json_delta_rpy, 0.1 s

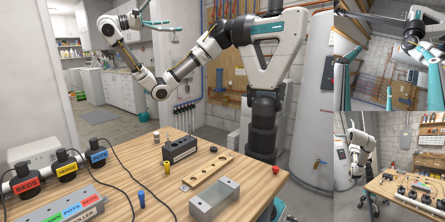R 187 -363 524, -86 49 14, -27 -21 -94, 175, tips 0 -96 200, 83 48 200, -83 48 200. Base. Camera 858 274 365, -65 -70 -30, -71 70 -7

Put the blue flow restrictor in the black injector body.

{"arm": {"position": {"x": 48.0, "y": 40.0, "z": -14.4}, "rotation": {"roll": -4.7, "pitch": 6.4, "yaw": -5.9}}}
